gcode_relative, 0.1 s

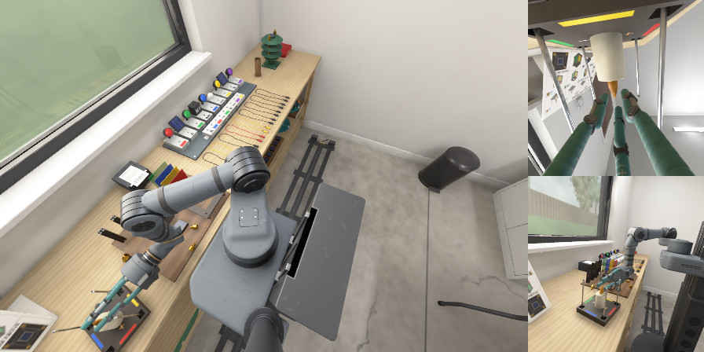R 394 383 136, 16 99 0, -81 13 -58, 30. Base. Camera -30 107 840, 23 -48 -85, -90 -43 0

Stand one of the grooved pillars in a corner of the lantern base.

G91 G1 X0.0 Y0.3 Z18.8
